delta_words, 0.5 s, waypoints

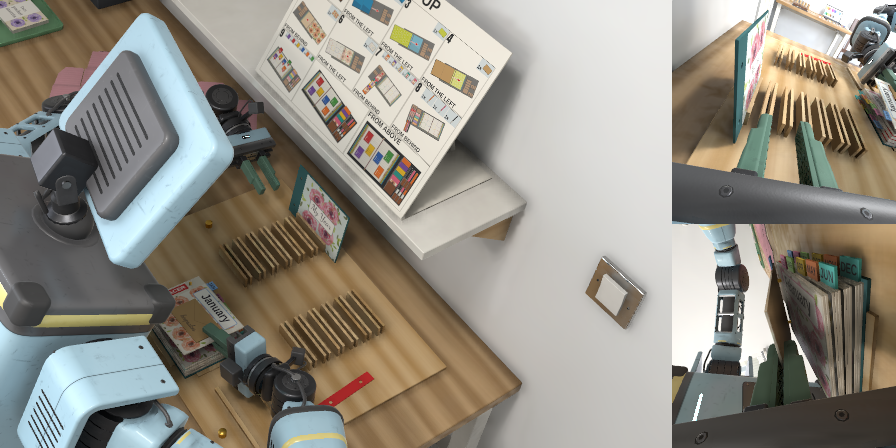R -80 1311 978, -69 17 70, 10 99 -14, 3. L -2 1306 1348, 52 26 -81, -81 -14 -57, 24. Base. Camera 1380, 7 72 69, 99 -10 0

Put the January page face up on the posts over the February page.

R up 1 tipaway 0 close 3 L right 34 down 3 away 40 tipnear 5 tipright 2 B500500500
